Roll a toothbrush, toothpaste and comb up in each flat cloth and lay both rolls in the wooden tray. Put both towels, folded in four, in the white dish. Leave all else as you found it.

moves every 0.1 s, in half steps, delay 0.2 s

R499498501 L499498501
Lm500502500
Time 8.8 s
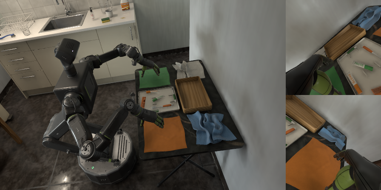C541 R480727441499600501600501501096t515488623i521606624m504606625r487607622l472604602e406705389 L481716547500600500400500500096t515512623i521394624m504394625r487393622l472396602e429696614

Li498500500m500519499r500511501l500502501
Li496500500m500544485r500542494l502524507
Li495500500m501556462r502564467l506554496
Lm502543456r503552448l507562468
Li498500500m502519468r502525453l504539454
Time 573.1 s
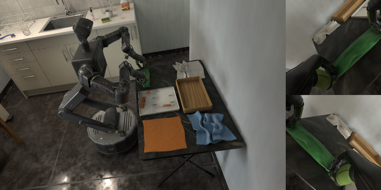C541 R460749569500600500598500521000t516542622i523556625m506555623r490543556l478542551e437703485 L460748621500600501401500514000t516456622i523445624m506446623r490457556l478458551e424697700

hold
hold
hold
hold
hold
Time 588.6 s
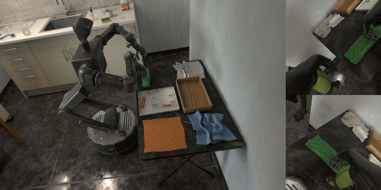C541 R456747592476597500595523521024t515527625i524566625m506566625r490540566l479539560e448704509 L460739642486599500403486521024t515473625i524434625m507434626r490460566l478461559e403690713

R501486496500500497500t500506500i500495500m500495500 Lt501497500i500501500m500501500e501510499
R503474491501500493500 Lt501493498i499503499m500503499r500500499l500500499
R504474487501500490500i500495500m500495500 Lt500498500i500501500m500501500r500499500l501500500
R507480481500500492500t501504499i500497499m500498499 L500494497t500495499i499503499m500503499r500500499l500500499
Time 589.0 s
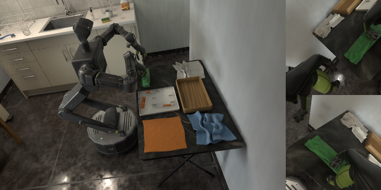C541 R457745591478598500595521521017t515531625i524563626m506563625r490540566l479539560e449703509 L459739642486599500403486521021t515470624i524435625m507435625r490460566l478461559e403692713

R509490473500500492500t500501500i500499500m500499500 L502498489501498496500t501492498i500504499m499504498r500500497l501499498
R513496466500500489500 L508502477501496493500t500498500i500504500m500503500r500500501l500500501
R516500457500500489500t500499500 L512504464500496492500t500499500i500500501m500501500r500500501l500500501
R516500451500500489500 L514506456500496492500t499504502i500500501m500500502r500500502
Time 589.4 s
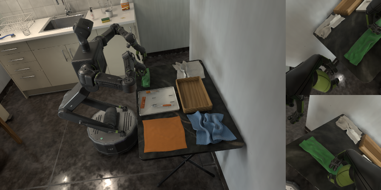C541 R459743586486599500597514521012t515534624i524561625m506561625r490540566l479539560e447701503 L461739640489599500403489519010t516464623i523439624m506439624r490460564l479461558e406692712

R514498453500500489500 L514508453501494493500t500499500m500501500
R513498457501500490500 L513508454501496493500t500502501m500499501
R512500464500500492500 L510508460501498493500t500501500m500501500
R508502471500500494500 L507508466500498494500e533502476
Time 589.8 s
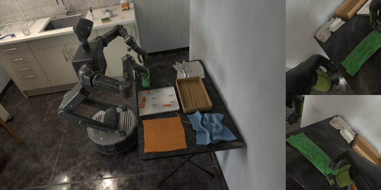C541 R464743576494600500598506521013t515533624i524561626m506561625r490540566l479539560e443701493 L464741631494600500401494516012t515466624i523439625m506439625r490460566l478461559e416694707

R506506476498500496500 L505508472500498494500m500501500
R505510477500500494500 L505508472500498494500
R504512481 L502512472500498494500
R502512486500500497500 L502512474
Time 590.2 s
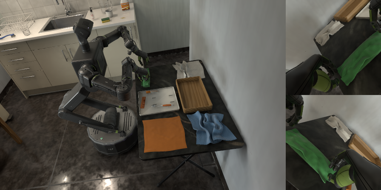C541 R466744571498600500598502521013t515533624i524561626m506561625r490540566l479539560e439702488 L466744624498600500401498514013t515467624i523439625m506439625r490460566l478461559e422696702

R501506490500500497500 L500506486500500497500
L498500496
hold
hold
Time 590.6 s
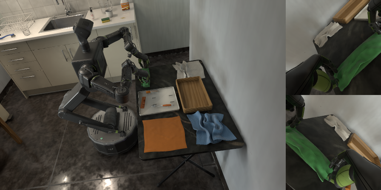C541 R466746569500600500598500521013t515533624i524561626m506561625r490540566l479539560e438703486 L467745620500600500401500514013t515467624i523439625m506439625r490460566l478461559e425697699

R502510504 L499508499
R503520506 L500520500
R503522506e503504506 L500522500
R502516504e501504501 L500516500
